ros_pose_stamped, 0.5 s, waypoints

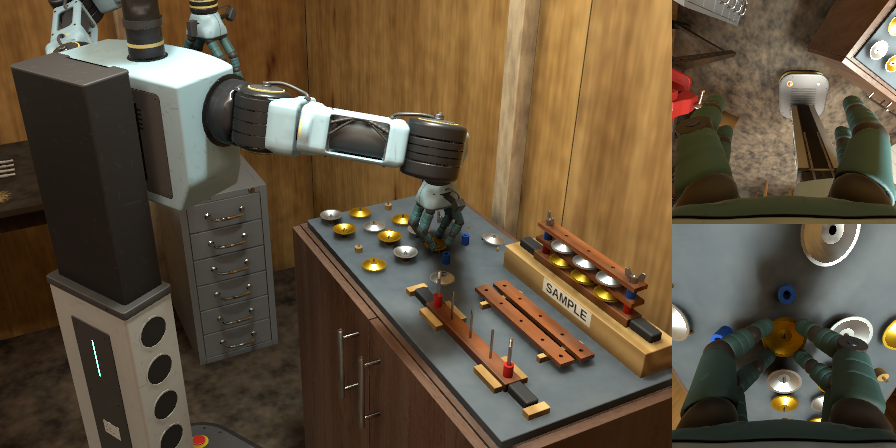R 432 -365 51, 0 0 -100, -86 50 0, 20, tips 19 -17 131, 19 18 132, -19 18 131, -19 -18 131. L 362 172 332, 0 0 -100, 0 -100 0, 112, tips 19 66 131, 19 -66 131, -19 -66 131, -19 66 131. Base. Camera -776 -1010 831, 70 53 -48, 59 -81 -2
right_pose: {position: {x: 0.4319, y: -0.3648, z: 0.0509}, orientation: {x: 0.498, y: -0.867, z: 0.002, w: 0.001}}
right_gripper: {position: 0.0195}
right_thumb: {thumb_x: 0.0191, thumb_y: -0.0173, thumb_z: 0.1313}
right_index: {index_x: 0.0186, index_y: 0.0184, index_z: 0.1315}
right_middle: {middle_x: -0.0186, middle_y: 0.0183, middle_z: 0.1309}
right_ring: {ring_x: -0.0186, ring_y: -0.0177, ring_z: 0.1308}
left_pose: {position: {x: 0.3620, y: 0.1722, z: 0.3322}, orientation: {x: -1.000, y: 0.000, z: 0.001, w: 0.001}}
left_gripper: {position: 0.1117}
left_thumb: {thumb_x: 0.0186, thumb_y: 0.0661, thumb_z: 0.1310}
left_index: {index_x: 0.0186, index_y: -0.0661, index_z: 0.1310}
left_middle: {middle_x: -0.0186, middle_y: -0.0661, middle_z: 0.1310}
left_ring: {ring_x: -0.0186, ring_y: 0.0661, ring_z: 0.1310}
base: {forward: 0.0000, left: 0.0000, turn_left: 0.000}

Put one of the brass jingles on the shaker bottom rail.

right_pose: {position: {x: 0.4049, y: -0.3908, z: 0.1161}, orientation: {x: 0.498, y: -0.867, z: 0.002, w: 0.000}}
right_gripper: {position: 0.0046}
right_thumb: {thumb_x: 0.0187, thumb_y: -0.0072, thumb_z: 0.1276}
right_index: {index_x: 0.0186, index_y: 0.0035, index_z: 0.1257}
right_middle: {middle_x: -0.0186, middle_y: 0.0046, middle_z: 0.1260}
right_ring: {ring_x: -0.0186, ring_y: -0.0051, ring_z: 0.1262}
left_pose: {position: {x: 0.3620, y: 0.1722, z: 0.3323}, orientation: {x: -1.000, y: 0.000, z: 0.001, w: 0.001}}
base: {forward: -0.0001, left: 0.0001, turn_left: 0.000}
